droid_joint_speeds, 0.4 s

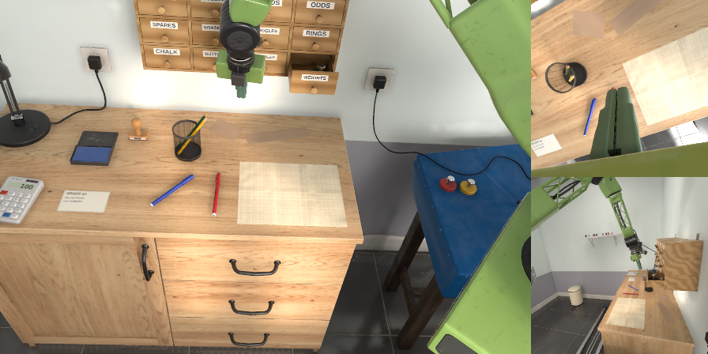R joints 3 50 109 -48 17 100, 861 -91 1043, 15 -22 -96, -84 -54 -1, 0. Torso joints 901. Camera 197 641 1764, 42 -55 -72, -75 -66 6

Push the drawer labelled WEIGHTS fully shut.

[0.22, -0.10, 0.41, -0.95, -0.20, 0.92, 1.00, 0.000]
